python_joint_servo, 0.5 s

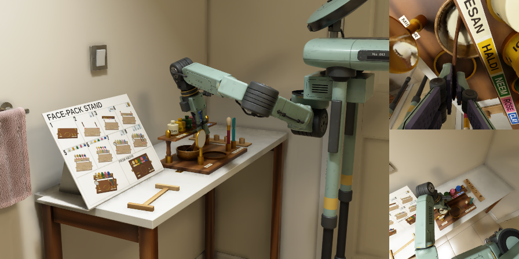R joints -84 109 76 105 50 103 91, 582 153 918, -20 -24 -95, 87 -50 -6, 4. Torso joints 544. Base. Camera -208 1742 1324, 45 -87 -22, -89 -46 0
arm.servo_j([-1.459, 1.896, 1.320, 1.828, 0.873, 1.795, 1.583])
arm.gripper.move(0.004)
torso.move(0.544)
base.move(0.000, 0.000, 0.000)

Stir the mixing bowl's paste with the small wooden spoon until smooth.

arm.servo_j([-1.452, 1.789, 1.266, 1.809, 0.794, 1.794, 1.696])
arm.gripper.move(0.000)
